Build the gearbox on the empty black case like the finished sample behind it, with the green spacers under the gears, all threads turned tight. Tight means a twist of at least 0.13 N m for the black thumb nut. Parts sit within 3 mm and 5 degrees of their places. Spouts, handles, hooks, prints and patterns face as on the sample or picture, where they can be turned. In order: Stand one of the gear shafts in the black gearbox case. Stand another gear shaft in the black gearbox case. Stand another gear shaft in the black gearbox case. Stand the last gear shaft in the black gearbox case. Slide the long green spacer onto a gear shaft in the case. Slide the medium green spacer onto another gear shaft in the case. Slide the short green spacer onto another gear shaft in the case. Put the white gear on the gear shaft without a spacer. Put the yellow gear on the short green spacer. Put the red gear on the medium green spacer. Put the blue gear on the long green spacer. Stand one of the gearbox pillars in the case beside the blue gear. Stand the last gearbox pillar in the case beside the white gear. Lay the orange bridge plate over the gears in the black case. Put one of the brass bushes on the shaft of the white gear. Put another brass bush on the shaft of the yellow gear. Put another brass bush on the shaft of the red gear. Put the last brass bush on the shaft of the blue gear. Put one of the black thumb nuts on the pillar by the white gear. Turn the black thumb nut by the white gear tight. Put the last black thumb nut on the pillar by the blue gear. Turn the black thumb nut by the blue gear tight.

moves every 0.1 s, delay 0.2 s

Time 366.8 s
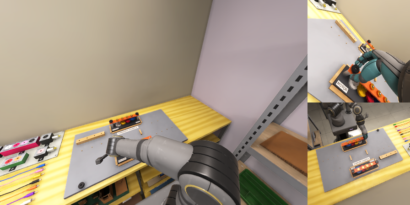C533 R448632333498600503446496584030t512518605i520561605m506561606e525551271

hold
hold
hold
hold
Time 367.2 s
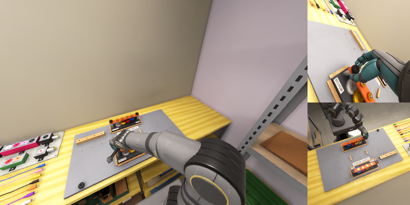C533 R448632333496600504427495568030t512518605i520561605m506561606e527551273

Rt500504500i500497500m500497500
Rt500506500i500495500m500494500
Rt500506500i500495500
Rt500505500i500495500m500494500
Rt500501499i500499500m500498499
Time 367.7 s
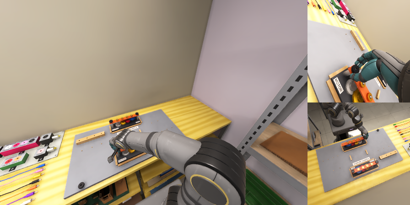C533 R448632333497600504427495568021t513523605i520557605m506556606e527551273

Rt501513496i499494498m499493497
R501500500500501500500t502524490i498489496m499489494
R501500500500507500500t503528488i498487495m499486494
R501500501500515500500t503529487i498486495m499486494
R500500501500523500500t503525489i498487495m499487494
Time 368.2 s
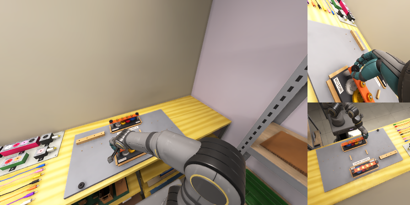C533 R448632333497600504427495568016t513526604i520555605m505554605e527551273

R500499501500528501500t503519493i498490497m500490496
R500499501500531501500t504518493i498491497
R500499501500531501500
R500499501500529501500t507520493i497491497m500488495
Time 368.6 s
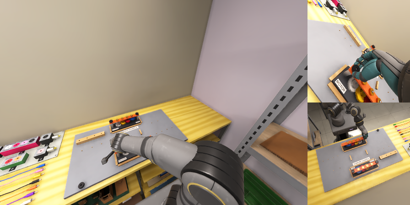C533 R448632333498600504447495585016t510527604i521554605m505555605e523551271

R500499501500525501500t508521492i497490497m499487494
R501499501500517500500t510521492
R499499500500509500500m499490496
Rt510520493m499491497
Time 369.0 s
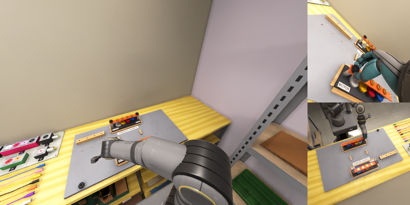C533 R448632333498600505478495597015t508527603i520555605m506553604e519551272

Rt511519493
hold
Rt509514495i498492497m500494497
Rt503505499i499497499m500498499
Rt500499500i500501500m500501500
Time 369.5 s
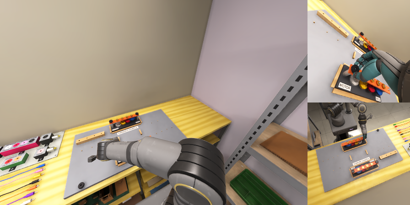C533 R448632333499600505482495598016t507526603i520555605m504554605e518551273

Rt500499500i500501500m500501500
Rt501498500i500502500m500502500
Rt501498500i500502500m500502500
Rt502494500i500506500m500505500
Rt504493500m501505500
Rt504495501i500502500
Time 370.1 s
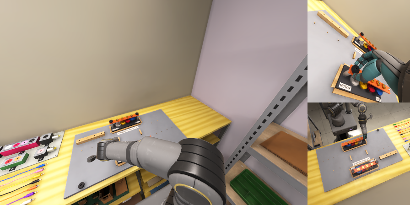C533 R448632333499600505482495598025t508522603i520560605m504558605e518551273

hold
R501500501500498500500t502499501
R501499501500490500500
R501499501500479500500
